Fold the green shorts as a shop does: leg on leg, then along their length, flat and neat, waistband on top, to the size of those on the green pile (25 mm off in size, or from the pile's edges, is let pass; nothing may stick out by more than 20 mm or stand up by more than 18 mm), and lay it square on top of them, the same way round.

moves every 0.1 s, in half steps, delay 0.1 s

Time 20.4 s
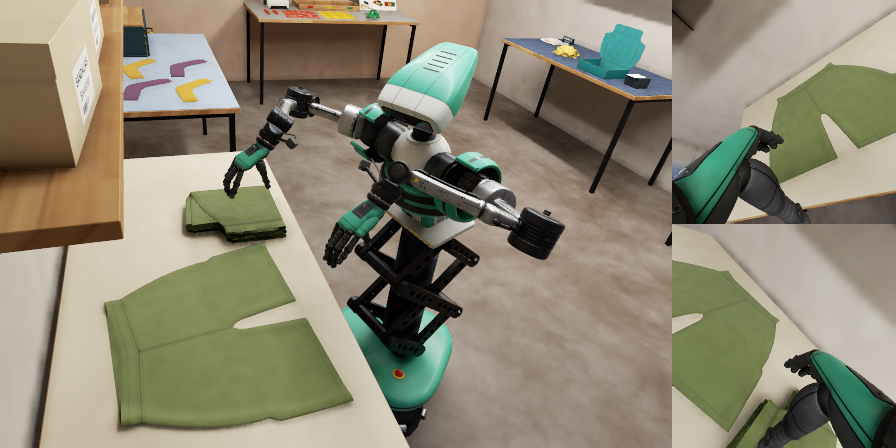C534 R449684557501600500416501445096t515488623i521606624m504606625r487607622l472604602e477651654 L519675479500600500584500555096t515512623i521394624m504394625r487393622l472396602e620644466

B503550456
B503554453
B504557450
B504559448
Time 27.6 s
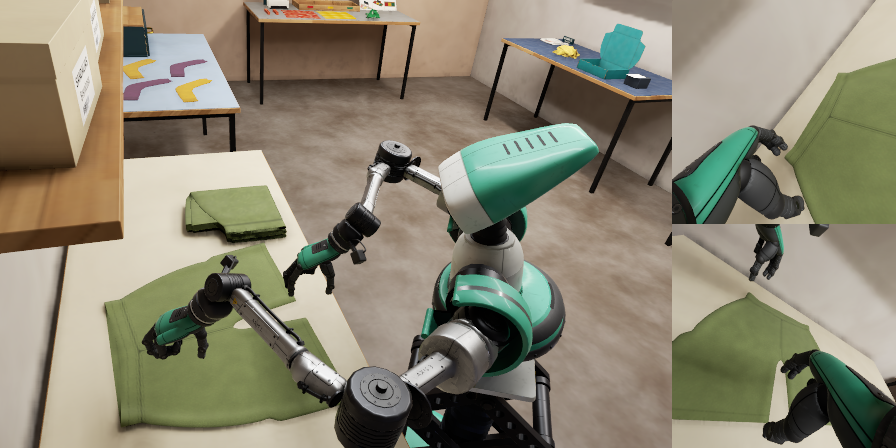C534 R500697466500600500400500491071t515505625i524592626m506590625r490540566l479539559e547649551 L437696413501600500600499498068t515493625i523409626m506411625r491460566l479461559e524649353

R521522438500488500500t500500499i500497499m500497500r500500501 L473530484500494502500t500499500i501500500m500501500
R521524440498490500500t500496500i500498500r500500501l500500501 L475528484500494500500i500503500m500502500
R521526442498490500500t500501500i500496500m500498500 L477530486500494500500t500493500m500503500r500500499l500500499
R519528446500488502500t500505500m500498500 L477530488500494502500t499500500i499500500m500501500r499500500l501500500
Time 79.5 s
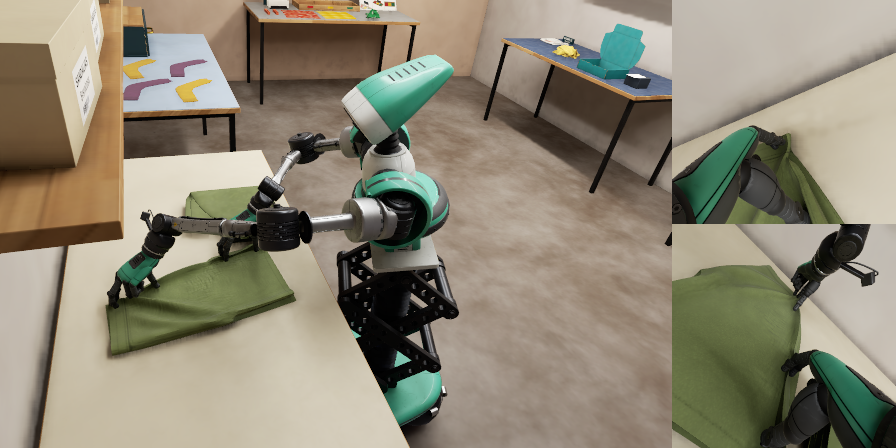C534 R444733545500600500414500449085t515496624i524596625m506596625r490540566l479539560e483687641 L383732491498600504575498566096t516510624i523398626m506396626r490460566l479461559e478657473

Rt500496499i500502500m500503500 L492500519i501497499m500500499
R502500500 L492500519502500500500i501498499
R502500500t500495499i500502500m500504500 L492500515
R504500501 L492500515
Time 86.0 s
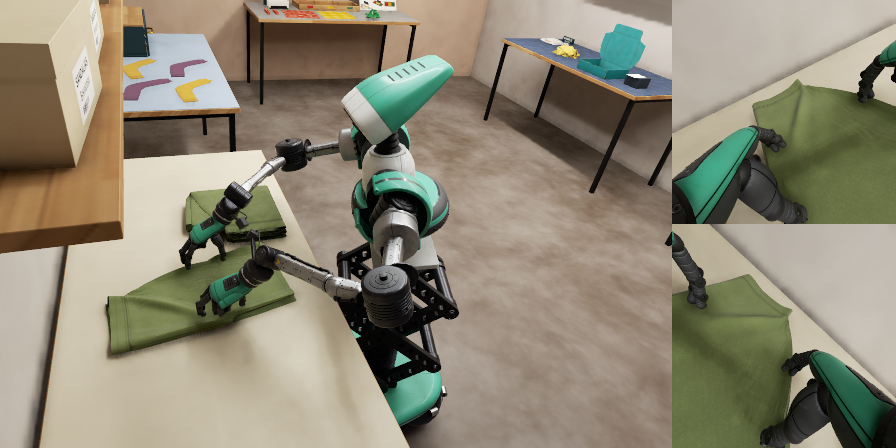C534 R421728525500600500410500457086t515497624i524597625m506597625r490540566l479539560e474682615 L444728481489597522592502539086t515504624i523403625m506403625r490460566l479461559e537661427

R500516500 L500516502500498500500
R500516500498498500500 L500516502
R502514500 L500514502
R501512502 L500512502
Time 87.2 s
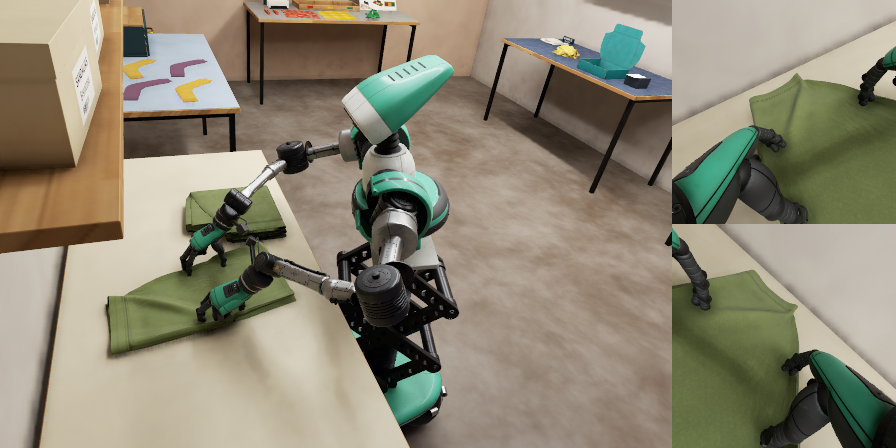C534 R422734525500600498411500455086t515497624i524597625m506597625r490540566l479539560e475685616 L443733481488597523591502540086t515504624i523403625m506403625r490460566l479461559e534661427

Rt500502500i500498500m500498500 Lt500497500i500502500m500502500
Rt500509501i500496501m500496500r500500499l500500499 Lt500491501i500505501m500505500r500500499
Rt500519501i500491501m500491500r500500497l500500497 Lt500478501i500511501m500511500r500500497l500500498
Rt501526500i499488501m500487499 Lt501469500i500515501m500516500
Rt501524499i499488500m500487499r500500497l501500497 Lt501471498i499513500m500515499r500500497l501500497
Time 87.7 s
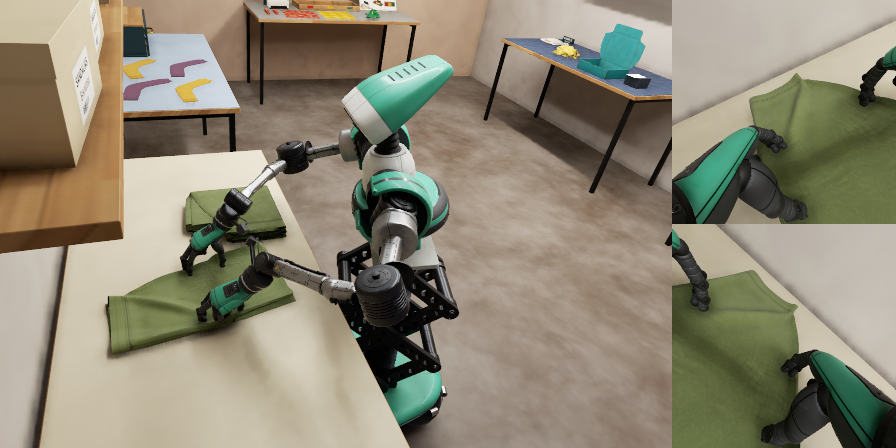C534 R422734525500600498411499455081t515500625i524595626m506596625r490540566l479539559e475685616 L443733481488597523592502540081t516501625i523406626m506404625r490460566l479461559e534661427

Rt501516498i500491499m500490499r500500497l501501497 Lt500482497i500509499m499511499r500500497
Rt500508498i500493499m500494500l500500498 Lt499493497i500506499m499508499l500500498
Rt500499499i500498499m500499500r500500499l501500500 Lt499504499i500500499m500502500r500500499l500499500
Rt499487501i500505500m500506501r500500502l500500502 Lt498517501i500492500m500494501r500500502l500500502
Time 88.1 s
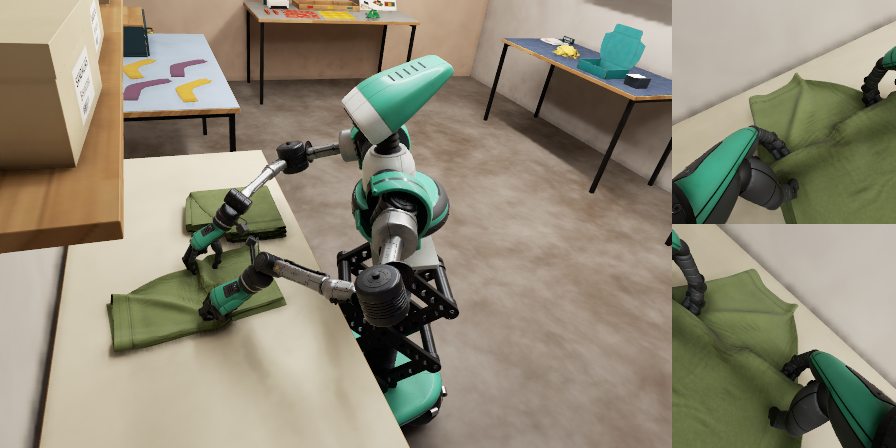C534 R422734525501600498411500455043t516523624i523582626m506581624r490540561l479540555e475685616 L443733481488596523592502540036t517472624i523423626m506420624r490460562l479460555e534661427

Rt499480501i501509500m500510501r500500504l500500502 Lt498523501i501486500m500489501l500502503
Rt499480501i501509500m500510501r500501503 Lt499522501m500488501l500501503
Rt500484499i501507499m500508500r500500502l500500502 Lt499518500m500490501r500500502
Rt500489499i500503500r500500502 Lt499512499m500493500r500500502
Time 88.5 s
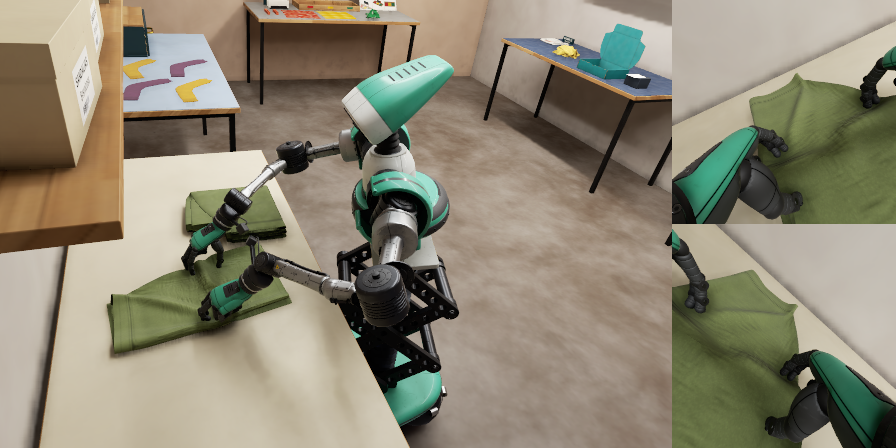C534 R422733525500600498411500455066t515507625i524589626m506589625r490540564l479539557e475685616 L443733481488596523592502540065t515492625i524411626m506412625r490460563l479462558e534661427

Ri500501500l500500502 Lt499508499m500495500r500500502l500500501
Rt500501500i500497500m500499500 Lt499501499i500501500m500500501
Rt500509501i500495500m500497500 Lt500492501i500503500m500504500
Rt501525500i499489500m500489499r500500498l500500498 Lt501476500i499511500m500512499r500499498l501499498
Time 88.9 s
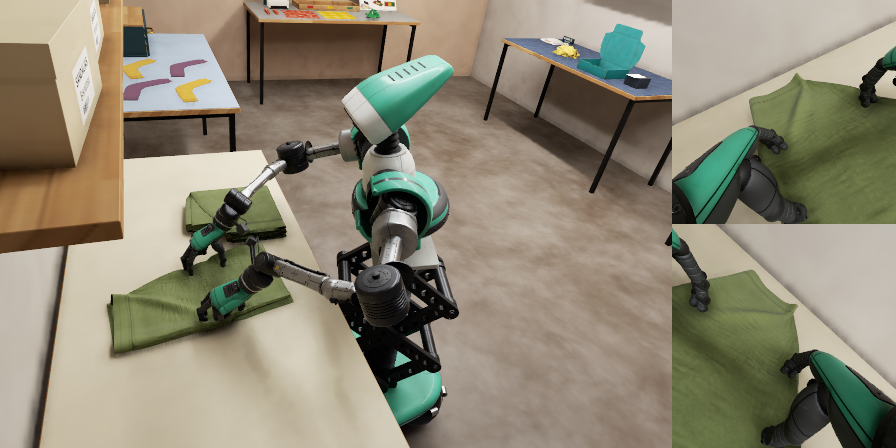C534 R422734525500600498411500455079t515498624i524592625m506592625r490540566l479539559e475685616 L443733481488596523591502540079t515502624i524410625m506407625r490460565l479461559e534661427

Rt502539496i499482500m500482498r500500497 Lt502461496i499518499m499519497r500500497
Rt502537494i499482499m499482498l501500497 Lt502461494i499519499m499520497l501499497
Ri499484498m499484498r500500497l501501497 Lt501474494i499516498m499517498r500500497l501500497
Rt500506498i500488498m500489499r500500497 L500502500t500492498i500511498m500512499r500500497
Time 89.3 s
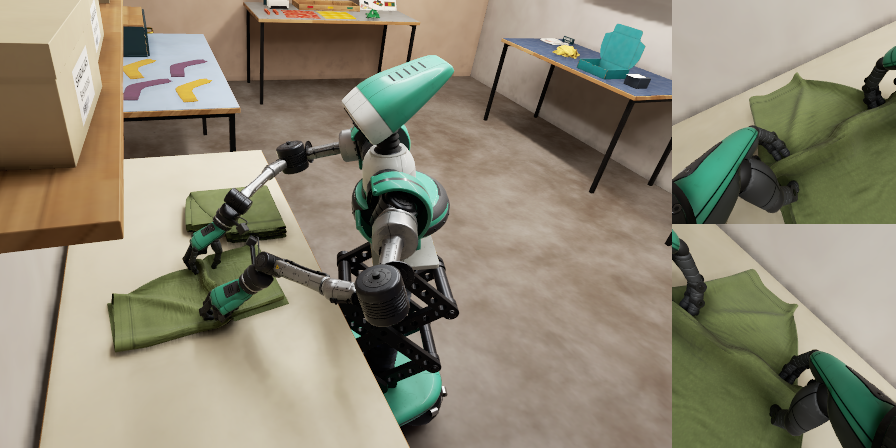C534 R422734525501600498411500455038t516526624i523578625m506579624r490540564l478539557e475685616 L443733481488597523592502540038t517475623i523424625m506421624r490460563l479460558e534661427

Rt499498501l500500498 Lt499502501i500506499m500508500l500500498
Rt499490503i500501501m500501501r499500500l501500500 Lt498510503i501498501m500500501r499500500l500499500
Rt499479504i500512502m500512502r500500502l500500502 Lt498521504i501487502m500489502r500500502l500500502
Rt499473503i501519501m500518502r500500504l500500503 Lt498527503i501480501m500482502
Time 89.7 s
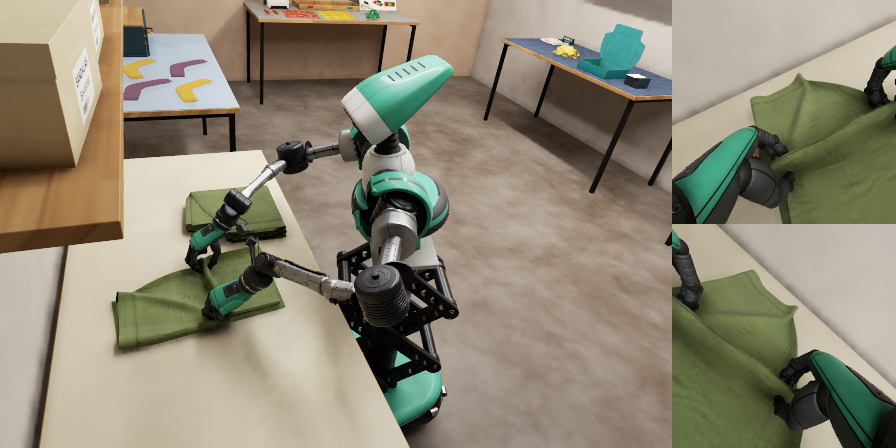C534 R422734525500600498411500455015t516536621i523566624m506567623r490540561l479540554e475685616 L443734481488597523592502540014t517464621i523436624m506433623r490460561l479460555e534661427

Rt499476502i501518501m500517502r500501503l500500503 Lt499524502i500483501m500482502r500500502
Rt499481500i501514500m500512501r500500502 Lt499519500m500485501r500500502l500500502
Rt499487499i500509499m500508500r500500502l500500502 Lt499513499i500497500m500489501
Rt500491499 Lt499510499m500492501r500500502l500500502
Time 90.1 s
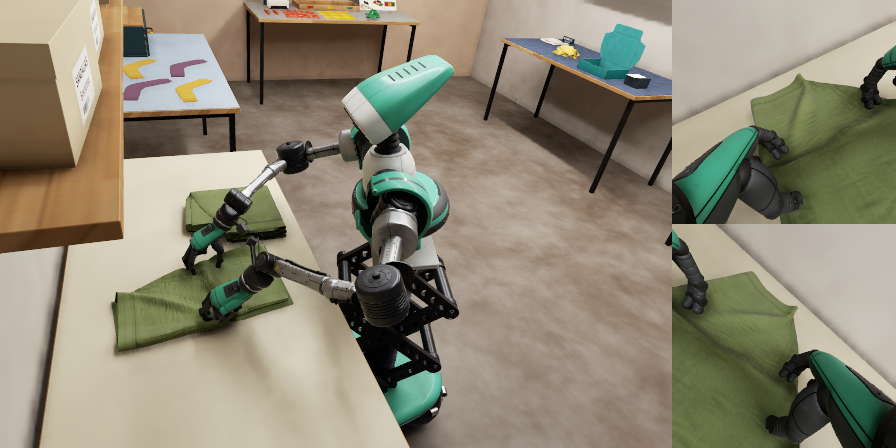C534 R422734525500600498411500455060t515510624i524585626m506585625r490540565l479540558e475685616 L443733481488597523592502540059t515490624i524416626m506417625r490460563l479460557e534661427

Rt500499500i500499500m500499500l500499501 Lt500501500i500502500m500499501r500500502l500501502
Rt500508501i500496501 Lt500488500i500504500m500504500r500500501l500501500
Rt501526499i499487501m500489499r500500498l500500498 Lt501471498i499511500m500512499r500499498l500500498
Rt503541493i499480499m500482497r500500497 Lt503458492i499517498m500519497r500500497l501500497
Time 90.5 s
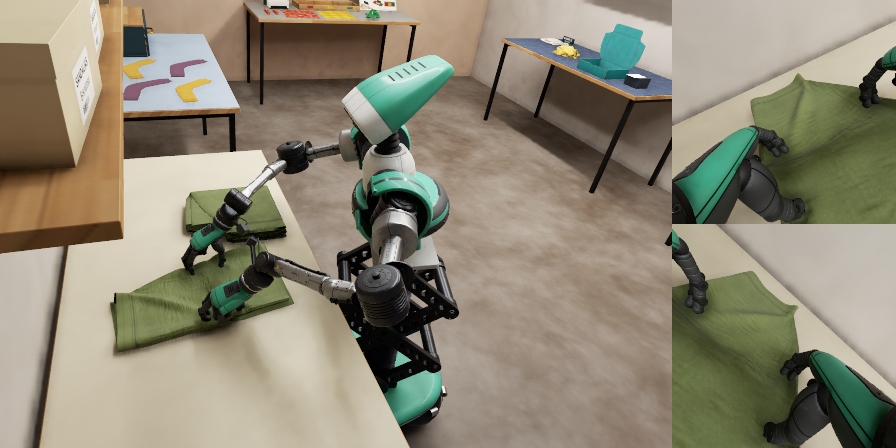C534 R422734525500600498411500455069t515504624i524588625m506587625r490540566l479539559e475685616 L444733481488597523592502540067t515496624i524416625m506414625r490460565l479461559e535661427

Rt504546486i498476496m500477494l501500497 Lt503463490i499518497m499520496
Rt503532488i499479495m499480495r500500497l501501498 Lt501479494i499514497m499515497r500500497l501499497
Rt501511496i499486497m500488498r500500497l501501498 Lt499498501i500507499m500508500
Rt500500501i500492499m500494500l500500499 Lt499504503i500503500m500503501l500500499
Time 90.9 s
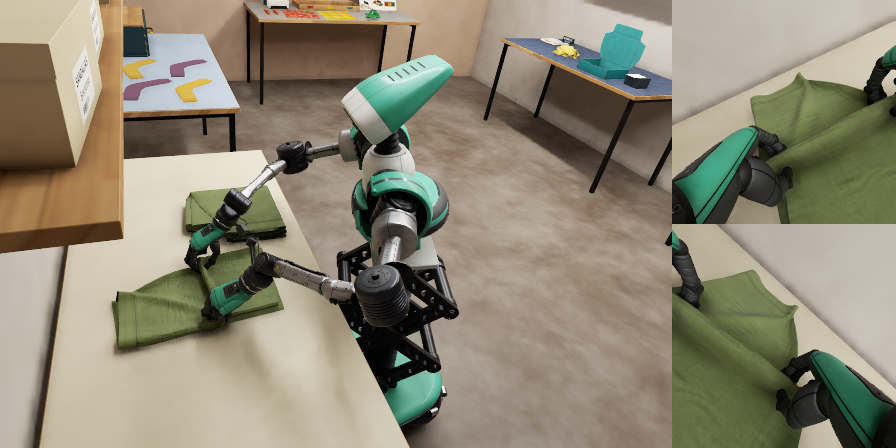C534 R421734525501600498411500455003t518548616i522566623m506565621r491540563l479540556e475685616 L443734481488597523592502540007t518456618i523434623m506433622r491460562l479461556e534661427

Rt499488505i500501501m500503502r500500501l501499501 Lt498513504i501496501m500496502r500500502l501500501
Rt498474507i501511502m500512503r499501503l500499503 Lt498522504i501488501m500489502r499499503l500500502
Rt498471506i501515501m500515503l500499503 Lt498524503i501486501m500487502r499500504l500500502
Rt498477503i501514501m500512502r500500502 Lt499520502m500487502r500500502
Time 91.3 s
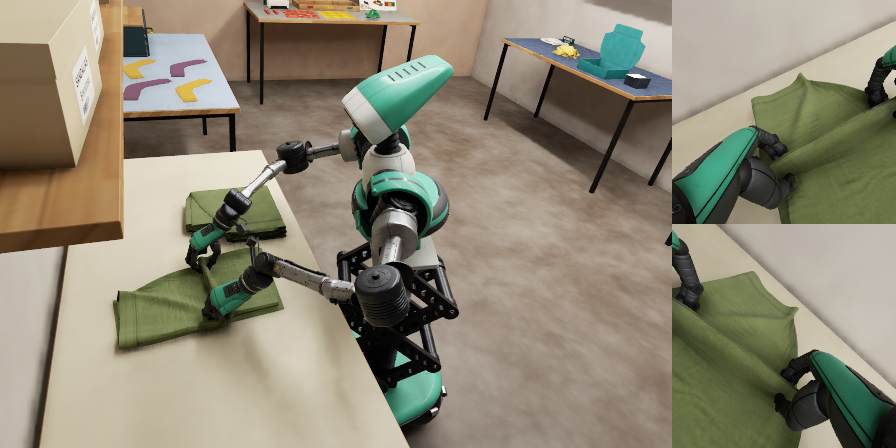C534 R422734525500600498411500455016t517536621i523567625m506567623r490540563l479539557e475685616 L443734481488597523592502540022t516468622i523431624m506432623r490459563l479460556e534661427

Rt499484501i501511500m500508501r500500502l500500502 Lt499515501m500489502r500500502l500500502
Rt499489500i500507500m500505501 Lt500510500r500500502l500500502
Rm500504501 Lt500507500m500493501
Ri500502500
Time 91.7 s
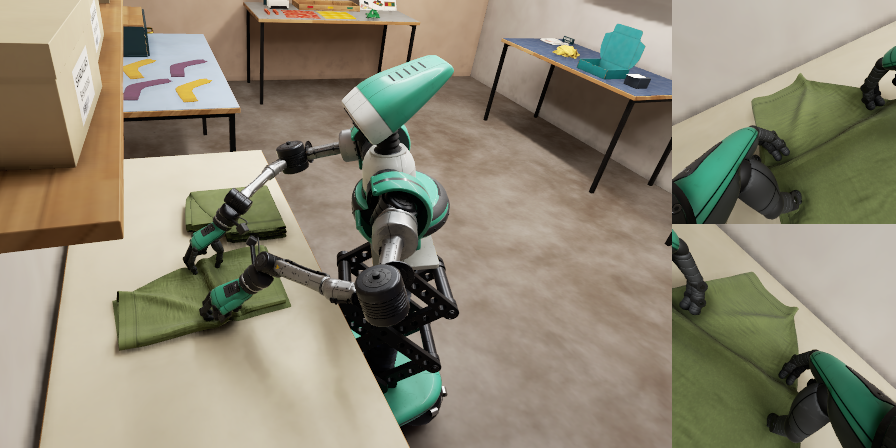C534 R422734525500600498411500455052t515513624i524582625m506579625r490540566l479539559e475685616 L443733481488597523592502540052t515488624i524421625m506420625r490459565l479460558e534661427

Rt500501500i500502500m500501500 Lt499502500m500496501l500501501
Rt501511500i500496500m500497499r500500499l500500499 Lt500494500i500502500m500501500r500500499
Rt501520498i499491500m500492498r500500497l500500497 Lt501483499i499506500m500507499r500500497l500500498
Rt502528495i499487499m500488497l501500497 Lt501474496i499511499m500511498l501500497
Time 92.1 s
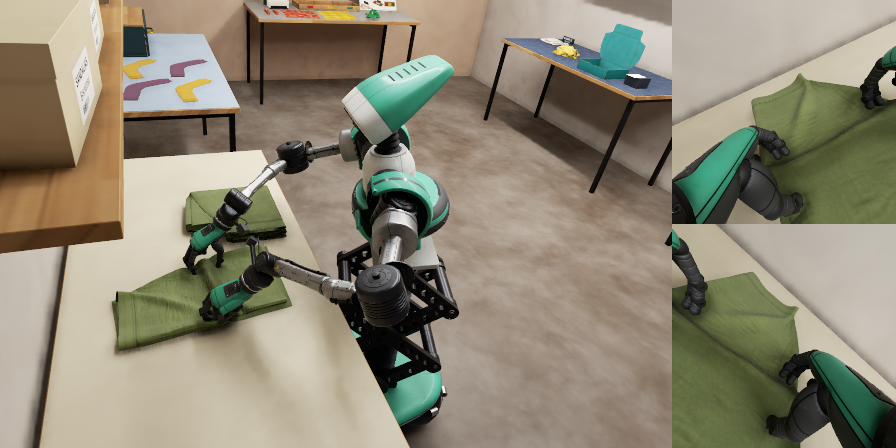C534 R422734525500600498411500455050t515515624i524582625m506579625r490541565l479539559e475685616 L443733481488597523592502540053t515488624i524422625m506419625r490459566l478461560e534661427

Rt501521496i499489499m500490498r500500497 Lt501475496i499511499m500512498r500500497
Rt501509498i500493499m500494500r500500497l501501498 Lt500485497i500508499m500509499r500500497l501499497
Rt500499501m500497501l501501498 Lt500497500
Rt499496502m500499501l500500499 Lt499503501i500501500m500502501l500500499
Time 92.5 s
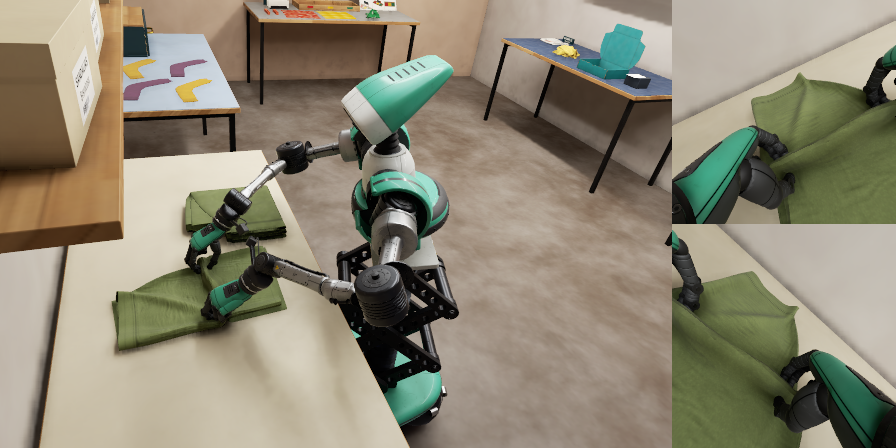C534 R421734525500600498411500455017t516537621i523570624m506568623r490541562l479540556e475685616 L443734481488597523592502540017t516464621i523434624m506431623r490460562l479460556e534661427

Rt499491502i500501500m500503501r500500502l501500501 Lt499509502i500496501m500498501r500500501l501500501
Rt499486502i501504501m500507501r500501503l501499503 Lt499514503i501492502m500495502r500500504l500500502
Rt499485502i501505501m500508501r500500504l500499503 Lt499514502i501491501m500494502r500500504l500500502
Rt499487502i501505501m500507501r500500502 Lt499513502m500493502r500500502
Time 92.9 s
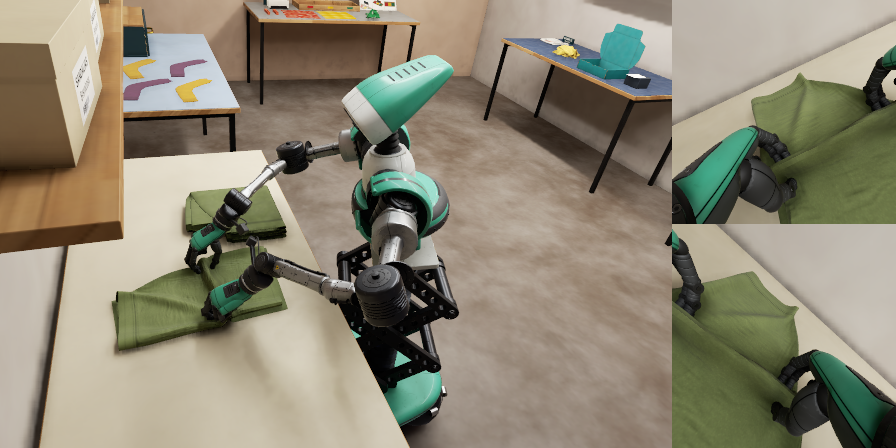C534 R422734525500600498411500455029t515527623i523572625m506571624r490541563l480539557e475685616 L443734481488597523592502540029t516473623i524429625m507430624r490460564l479460557e534661427

Rt500490501i500504501m500505501r500500502l500500502 Lt499510501m500494502r500500502l500500502
Rt500492501i500504501r500500502 Lt499508501m500494502
Rl500500501
hold
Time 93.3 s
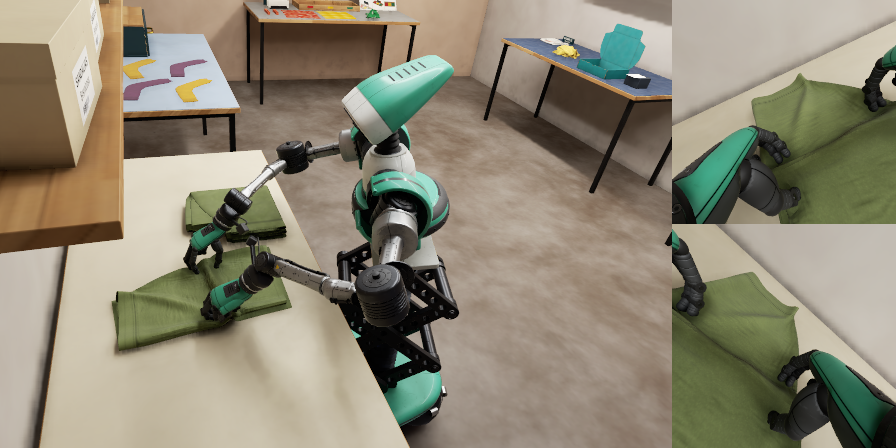C534 R422734525500600498411500455044t515517624i524576626m506576625r490541566l479539559e475685616 L443733481488597523592502540043t515483625i524425625m507426625r490460566l479460559e534661427

Ri500501500m500501501 Lm499496501l500501501
Rt500498500 Lt499501500m499496501
Rt500499500
Lt500500499
R498502500503500497500t500500499i500499499m500499500 Lt500499499m500498500
R496500499507500489500t500506499i500496499m500497499r500500499l500500499 Lt500493499i499502500m500502500r500500499l501500499
R495500497508500483500t500511499i500494499m500495499r500500497l501500497 Lt501488499i499505500m500505499r500500497l501500497
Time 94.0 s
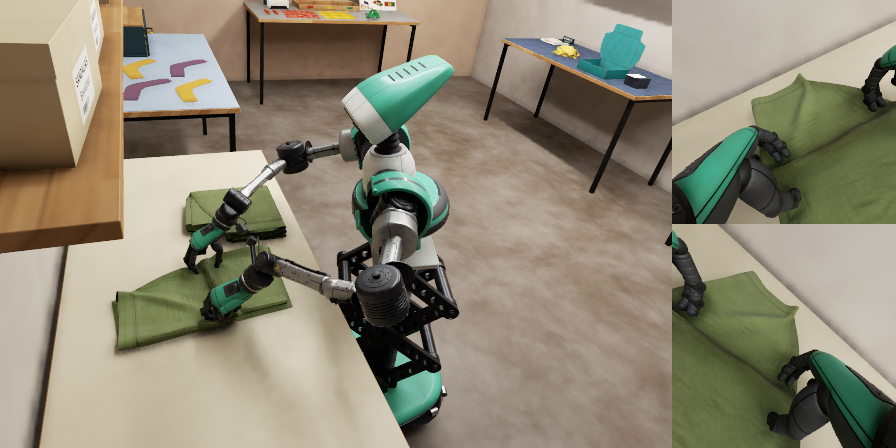C534 R422733525501600499411501455045t515516624i524576626m506576626r490540566l479539560e475684615 L444733481488597523592502540045t515484624i524425625m506424625r490460566l478461560e534661427

R495498497508500483500t501515498i499492499m500493498 Lt501483497i499507499m500508498
R498498500507500487500t501509499m500495499r500500497 Lt501488498i500506499m500507499r500500497l501500497
R500498500504500491500t500503500i500496500r500500497l501500497 Lt500495499r500500497l501499497
Rt500499500i500499500l500500498 Lt499501501m500502501r500500497
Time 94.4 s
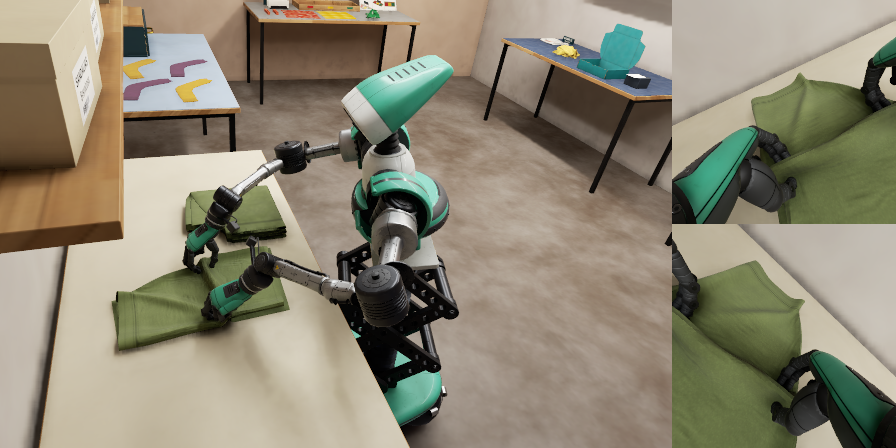C534 R421733525513599505411514456024t516529623i523568624m506569624r490540563l479539557e474682610 L443734481488597523592502540023t516469622i523432624m506431623r490460563l479461556e534661427

R502498500t499494501i501504501m500504501r500500501l500500501 Lt499503501i500500501r500500497l500500498
Rt499490501i501508501m500507501r499501503l500500503 Lt499503501r500499498l500499499
R503500503t499486501i501511501m500511501r500500504l500500503
R505500503t500493501i500506501m500505501r500500502l500500503 Lm500501501r499499500l500499501
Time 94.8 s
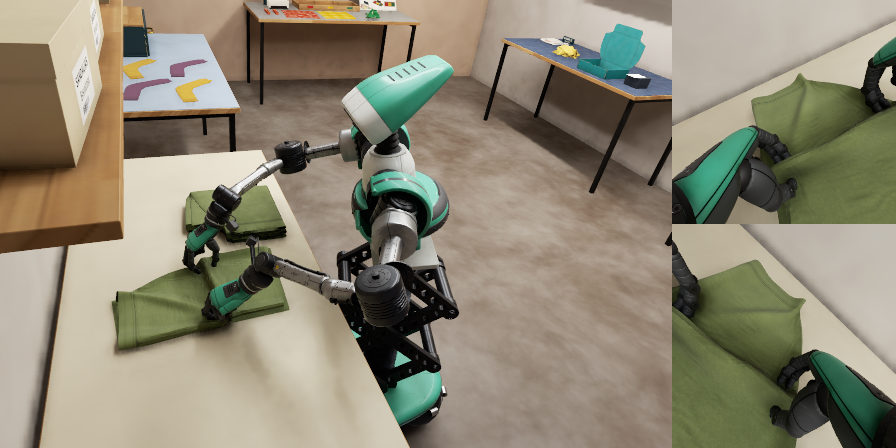C534 R422733525514599505412515456035t515522624i524572625m506573624r490541564l479539557e474682610 L443733481488597523592502540025t516472623i523432625m506432624r490460560l479460554e534661427

R505500503t500491500i500511500m500509501r500500502 Lt500502501r499500502l500500502
R506500501500500502500t500497500i500506500m500504501e505508505
R507502504t500493500i500511499m500509500 Lr500500502l500501502
R507502504t500498500i500506499m500504500 Lr500500502l500501502
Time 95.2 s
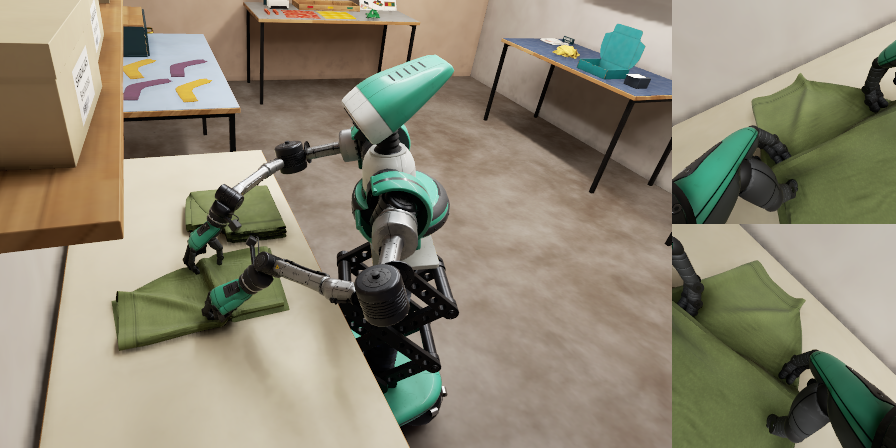C534 R423732525513599505412514456053t515513624i524581625m506581625r490541566l479539560e474682611 L443733481488597523591502540026t516473624i523432625m506432625r490459562l479460555e534661427

R505502503500500500500t500494500i500509499m500508500
R503502503500500502500i500506500
R504502501t500494500i500508500m500508500 Lr500500501l501500501
R502502500498500501500m500507500
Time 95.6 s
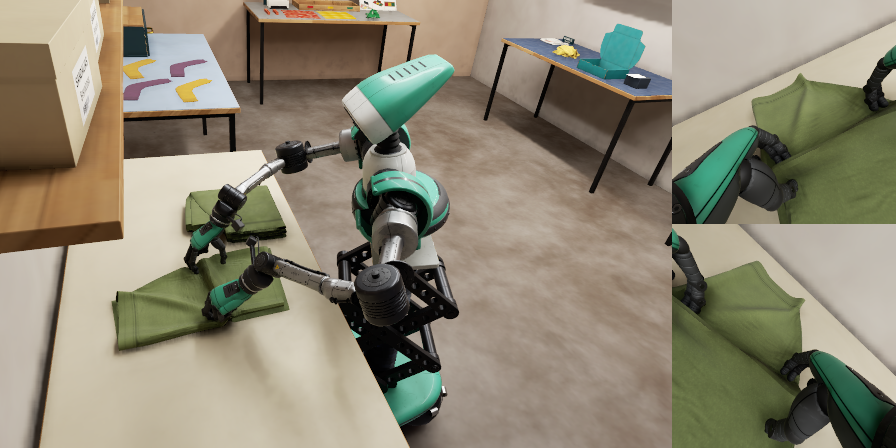C534 R424732526512599504411513456066t515508624i524590625m506587625r490541566l479539560e475683613 L443733481488597523592502540026t516473624i523432625m506432625r490459563l478461557e534661427

R502502500497500503500m500506500
R502502500497500505500i500501500
R502504500496500507500
R502504500496500509500i500498501m501501501
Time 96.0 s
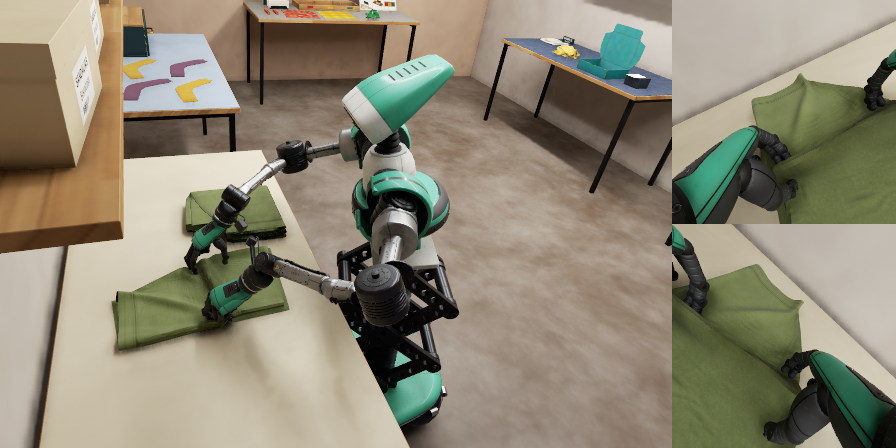C534 R425733526508600502411509455073t515505624i523594625m506592625r490541566l479539560e475684615 L443733481488597523592502540026t516473624i523432625m506432625r490459564l479461558e534661427

R501504502496500509500
R500506502495500511500i500497500m501500500
R502508500493500511500t500502500i500499500m500501500 Lr500500501
R502506500494500509500t501511500i500496500m499496499r500500498l500501499
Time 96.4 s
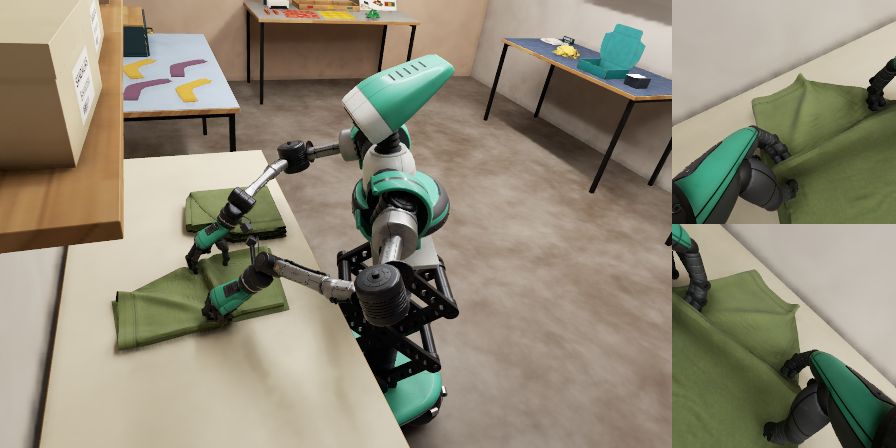C534 R425734526500600499411500455072t515504624i523591625m507592625r490541566l479539560e476685618 L443733481488597523592502540026t516473624i523432625m506432625r490459564l479461558e534661427

Rt502520499i500492500m499491499r500500497l501500497
Rt501520499i500491500m500491499
Rt501514499i500493500m500493500r500500497l501500497
Ri500495500m500495500r500500497l501500497
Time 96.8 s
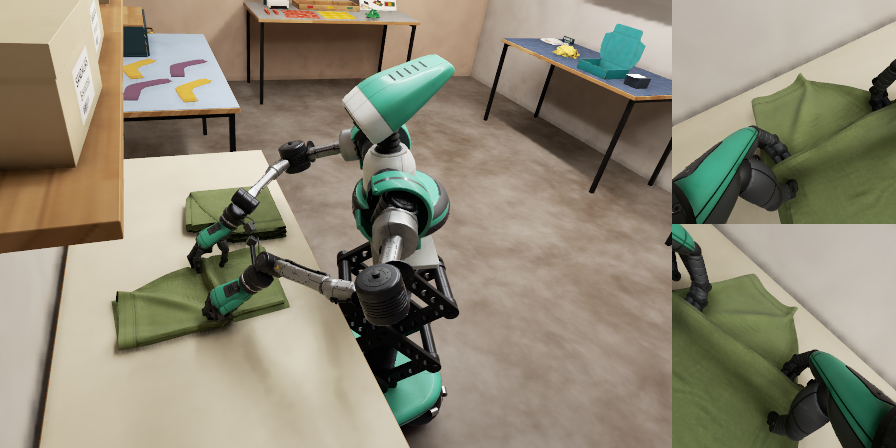C534 R425734526498600497411496455050t515519624i523583625m506584624r490540563l479539557e477686620 L443733481488597523591502540026t516473624i523432625m506432625r490459565l479461558e534661427

Rt500503500i500496500m500496500
Rt500501500r500500497l500500498
Rt500500501i500499500
R496504499t500495501i500502500m500502501r500500501l500500501
Rt500493501l500499502
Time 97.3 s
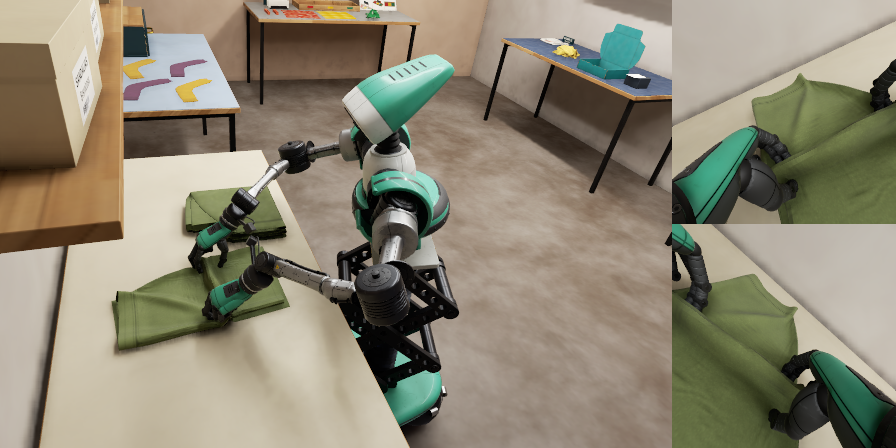C534 R425734526498600497411496455045t515520624i524580625m506580624r490540560l479539554e477686620 L443733481488597523592502540026t516473624i523432625m506432625r490459565l479461558e534661427

R496506499t500488500i500506500m500506501r499501505l500501504
R497506497500500502500t500492500i500502500m500502500l500501504
R497506497t500490500i500502500m500503500r500500504l500500503
Rt500494500i500499500m500499500r500500502l500500502
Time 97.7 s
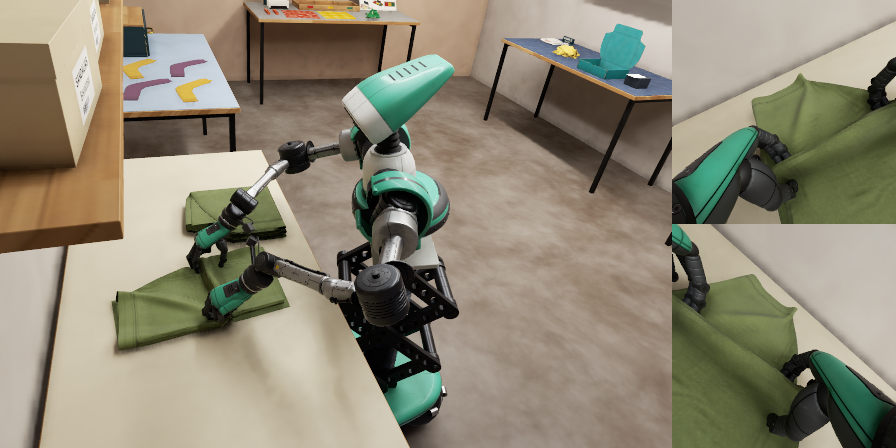C534 R424733526497600496411496455055t515513624i524584625m506584625r490541564l479540558e476686619 L443733481488597523592502540026t516473624i523432625m506432625r490459565l479461558e534661427

R498506500r500499501
R496506499t501500500
R496506499t501508500i500497500m500497500r500500499l501500499
R496506499t501518499i500493500m500493499r500500497l501500498
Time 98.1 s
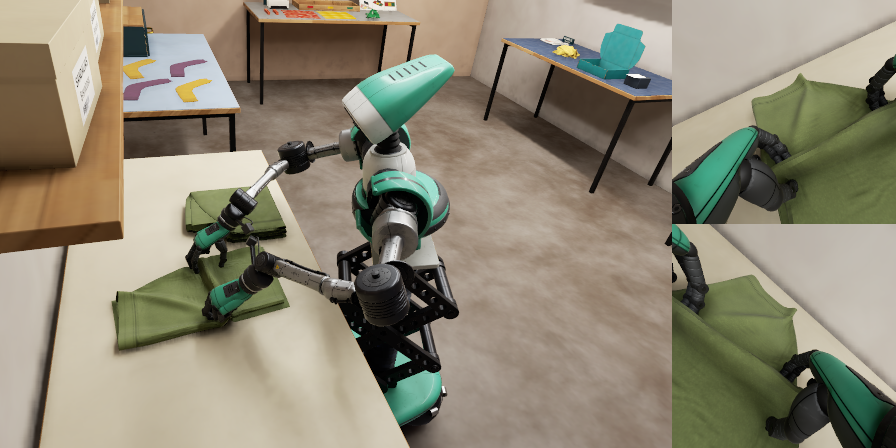C534 R423733526497600496411496455058t515510624i523583625m506583625r490540566l478539560e476686619 L443733481488597523592502540026t516473624i523432625m506432625r490459565l479461558e534661427

R496506499t502529495i499487499m500488497l501500497
R494506499500500502500t503536490i499483497m499484496r500500497
Rt502525492i499486497m499487497r500500497l501500498
R496502499t501510497i500492498m500493499l500500498 Lt499501500
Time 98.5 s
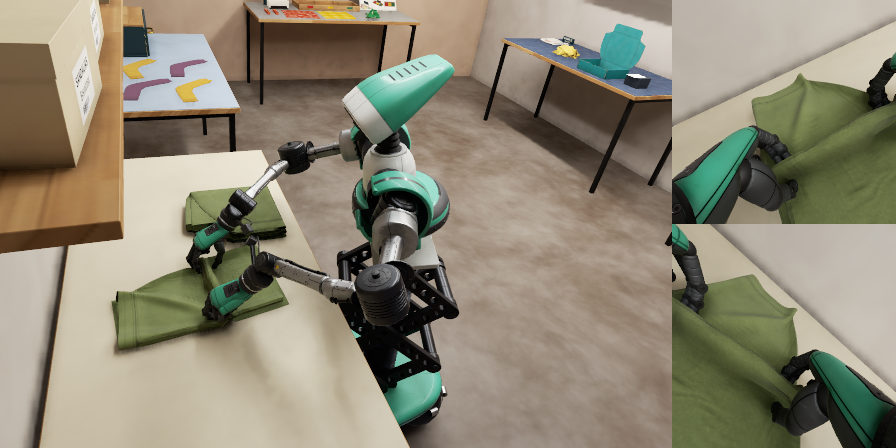C534 R423734525497600496411495455020t516536621i523571625m506571623r490540563l479539557e476686618 L443733481488597523592502540026t516473624i523432625m506432625r490459565l479461558e534661427

R497500497t499492503i500501500m500501501r500500501l501500500
Rt498480506i501506502m501506503r500501503l500500502
R496500499t498476506i501509502m500509503r500500504
R496500499t499478504i501509502m500509502r500500502
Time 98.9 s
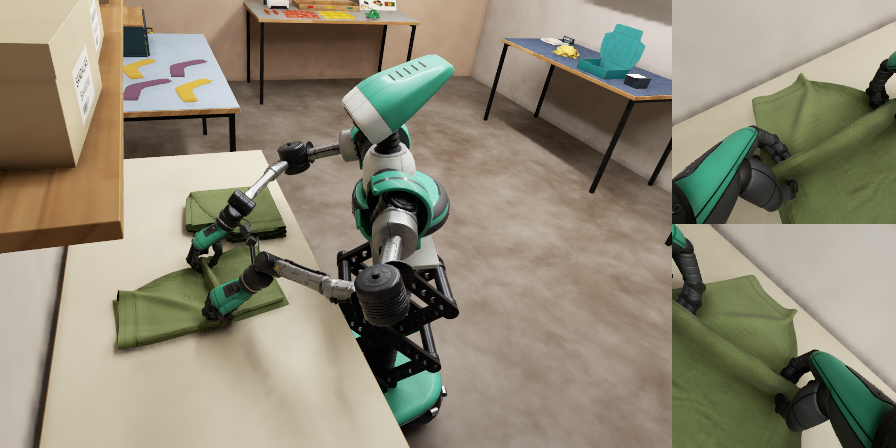C534 R422734525496600496411495455015t516537620i523568624m506568623r490540563l479539556e476686618 L443733481488597523591502540026t516473624i523432625m506432625r490459565l479461558e534661427

Rt499482502i501507501m500507501r500500502l500500502
Rt500485501i500503500
Rt500488501i500499500m500500501
Rm500498500
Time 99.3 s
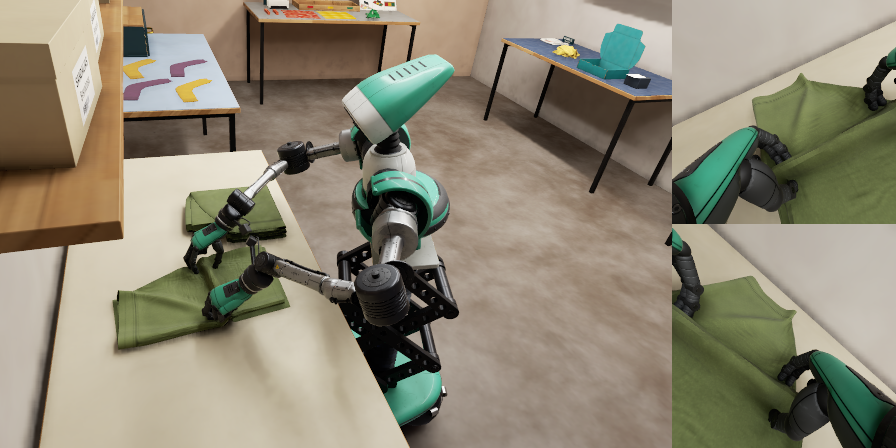C534 R421733525496600496411495455042t515520624i524576626m506577625r490540565l479539558e476686617 L443733481488597523591502540027t516474624i523432625m506432625r490459565l479461558e534661427

Rt500494501i500499500m500499500
Rt500506500i500498500m500498499
Rt501513498i499496499m500496498r500500497l500500498
Rt501523495i499491498m500492497 Lt500497500i500502500m500502500r500500499
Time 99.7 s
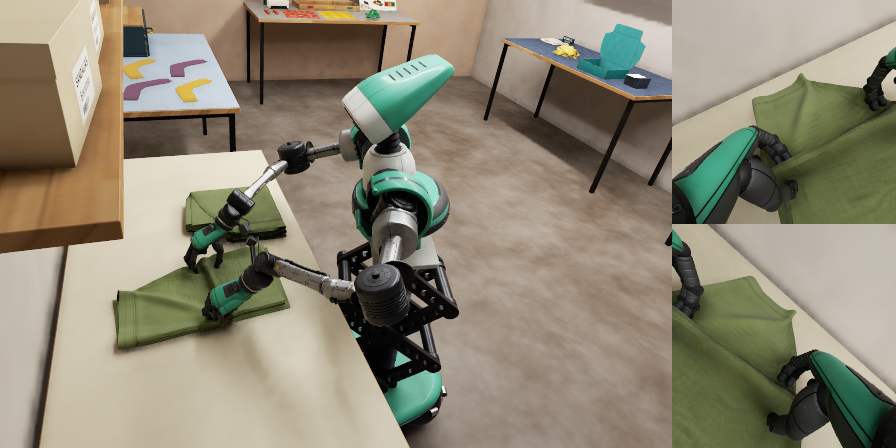C534 R421733525497600496411495455045t515515625i524575625m506575625r490540566l479539559e476686617 L443733481488597523592502540027t516474624i523432625m506432625r490459565l479461558e534661427

Rt503532491i499486497m500487496r500500497l501500497 Lt500495499i500503499m500503499r500500497l500500498
R498504500500500500500t503529490i499486496m500486496r500500497 Lt500495499
R499500498500500498500t502516495i499490498m500491498r500500497l501501498 Lt500497499i500502500m500503500r500500497l500500498
R499500498t500503500i499494499m500495500r500500497l500500498 Lt499500500i500500501m500501500r500499497l500499498
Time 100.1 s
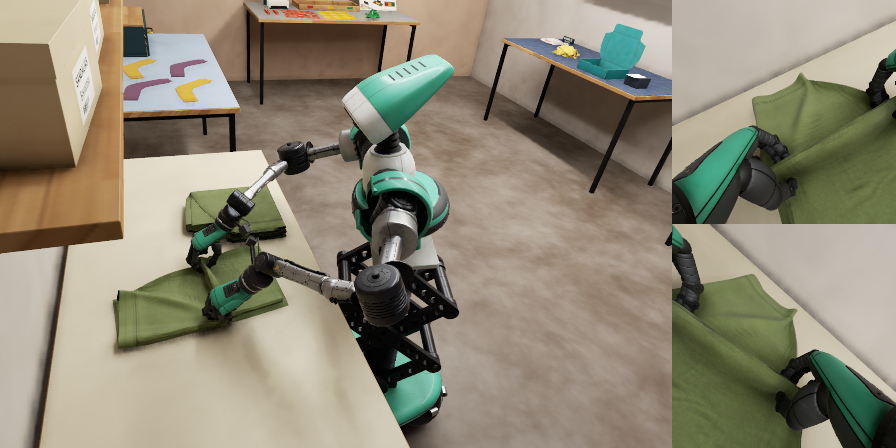C534 R422734525497600496411496455004t517544618i523563623m506563621r490540562l479540556e476686617 L443733481488597523592502540021t516470623i523435624m506434624r490460562l479461556e534661427

R498500500502500499500t499498502i500497500m500498501r500500497l500500498 Lm500501501r500499498
Rt499497502i500498500m500499501r500500499 Lt499501501r500499500l501500500
R500502500500500498500t499492503i501501501m500502501r500500502l500500502 Lr500500502
R500502500t499487504i501505502m500505502l500500502 Ll501501502
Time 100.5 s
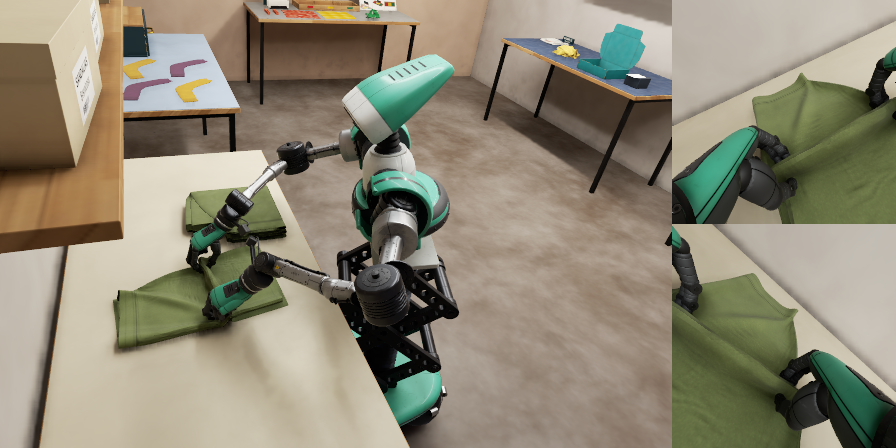C534 R421734525498600497411497455007t516540621i523562624m506562623r490540559l479540554e476685616 L443733481488597523592502540021t516471624i523435625m506434625r490459561l479460555e534661427

Ri501504501m500504502r500501505l500499505
Rt499490502i500504501m500503502 Lt499501500r500500502l500500502
Rt499498501i500501501r500500504 Lt500499500i500501500r500501504l500500503
Rt500505500i500498500m500498500r500500501 Lt500494498i500504499m500503499r500501502l500500502
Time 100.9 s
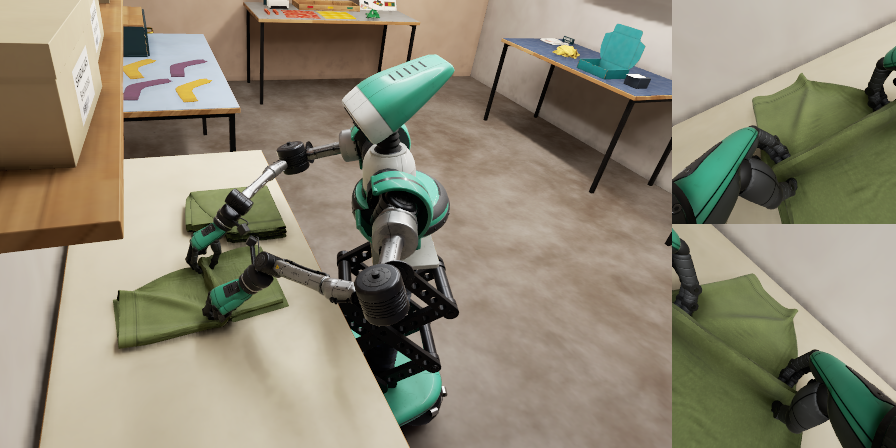C534 R421734525498600497411497455020t515531623i523566625m506566625r490541564l479539559e476685616 L443733481488597523591502540021t516471624i523435625m507434625r490459563l479461557e534661427

Rt501511498i500495499m500496499r500500497l501501498 Lt500489497i500506498m500505498r500500498l500500498
Rt501513496i499494498m500494498 Lt500488497
Rt501514495i499492498m500493497l501501497 L500504500t501484495i499507498m499508498r500500497
Rt501508497m500495498r499500497l500500498 Lt502480492i498510497m499511496r500500497l501499498
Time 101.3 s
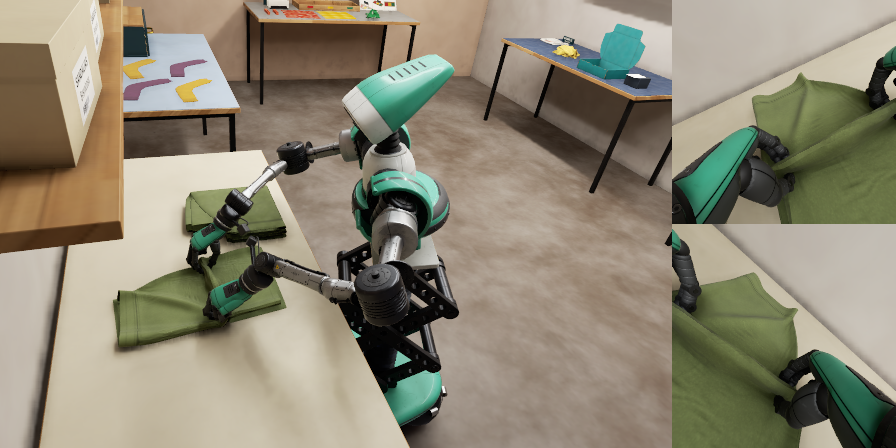C534 R421734525499600497411497455007t516540622i523562624m506562624r490541563l479540557e476685616 L443734481488597523592502540010t516463622i523439624m507436624r490459562l479461556e534661427

Rt502514495i499492498m499493498l500500498 Lt503472486i498515495m499515494l501499498
Rt502517493i499490497m499491497r500500497l500500498 Lt503474487i498515494m499515494r500500497l501499498
Rt503527486i498485494m499486494r500501497l500501498 Lt504469483i498518493m499517492r500499497l500500498
Rt503526487l500501498 Lm499517492l500500498
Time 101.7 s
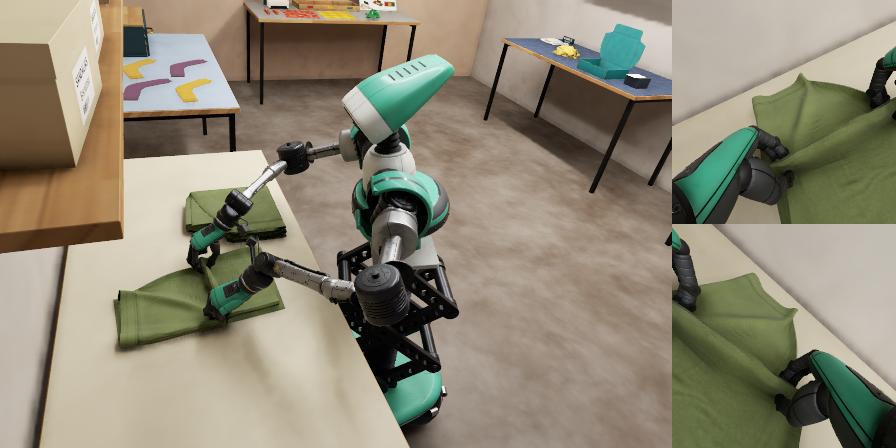C534 R421734525498600497411497455004t516542622i523560624m506560624r490541560l479540555e476685616 L443733481488597523592502540006t517460622i523440624m506439624r490459559l479460554e534661427

Rt504530483i497482493m499484492r500501498l500501498 Lt504467481i497520492m499519491r500499498
Ri497481493r500501498l500501498 Li496521492r499499498l500499498
Rt505533480i497479491m499481490l500501498 Lt504466480i495521491m498520491
Rt505534480 Lt503464479i494521491m497520490r499499499
Rt506534479i497478490m500481490r500501499 Lr500499499
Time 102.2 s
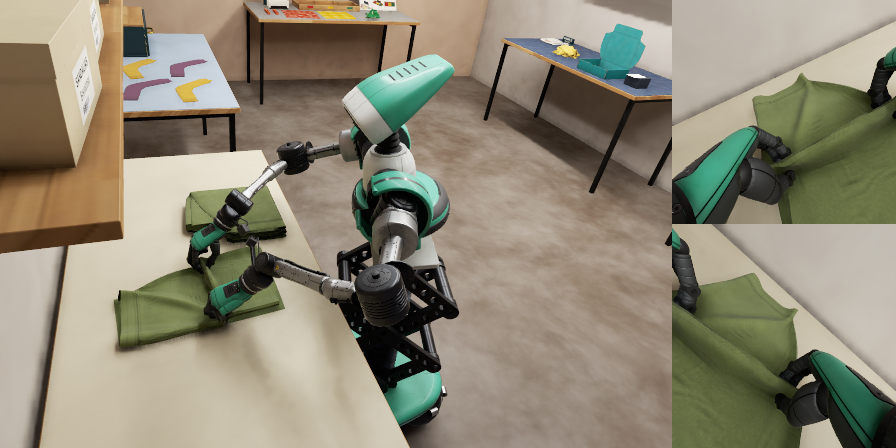C534 R421734524498600497411497455003t515542622i523560625m505560624r490542557l478542552e476685616 L443733481488597523591502540005t518460622i526441625m509440624r490458556l478459551e534661427

Rt505535479m500480490 Li495522491m497520490
Ri493479491 Lt504463478
Rt503537478i489482493
Rm502481490 Li495522490m500519490
